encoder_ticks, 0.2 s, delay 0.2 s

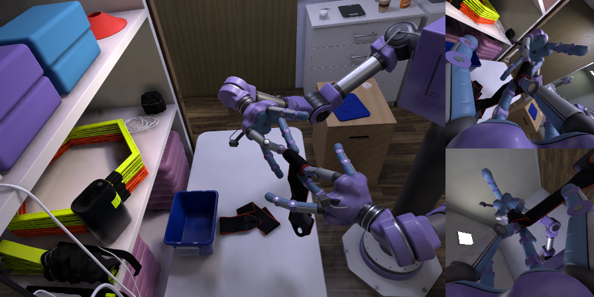R joints 54 15 74 139 -128 -108, 682 -131 546, 0 97 -22, -99 -4 -16, 0, tips 0 -11 182, 115 0 177, 0 9 183, -127 0 172. L joints 52 -5 72 115 -113 165, 701 -54 534, 1 -99 -14, 6 -14 99, 0, tips 0 5 182, 115 0 177, 4 -14 183, -123 0 175. Camera 1078 303 1140, -30 -66 -69, -83 54 -15
2657,2218,2885,3635,595,823,0,0,-11,182,115,0,177,0,9,183,-127,0,172,2639,1988,2872,3361,758,3927,0,0,5,182,115,0,177,4,-14,183,-123,0,175

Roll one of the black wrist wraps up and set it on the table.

2657,2218,2885,3635,595,823,0,0,2,175,115,0,177,0,-10,174,-129,0,171,2639,1988,2872,3361,758,3927,0,0,-6,176,116,0,176,0,6,171,-128,0,171
